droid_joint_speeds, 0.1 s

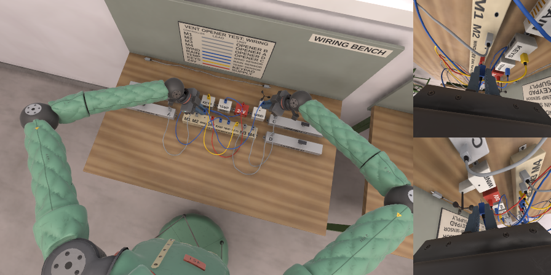R joints 82 48 -104 92 108 -41 -44, 848 -195 122, 15 56 -82, -97 26 0, 13. L joints 72 46 -92 103 98 -50 -43, 743 89 125, -1 -58 -82, 100 -1 -1, 13. Torso joints 810. Base. Camera 304 -46 1265, 27 7 -96, 24 -97 0

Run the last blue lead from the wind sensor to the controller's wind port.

[-0.04, -0.02, 0.01, -0.03, -0.01, 0.02, -0.02, 1.00, -0.04, -0.02, 0.00, -0.03, -0.02, 0.02, -0.02, 1.00, -0.003, 0.000, 0.000, 0.00]
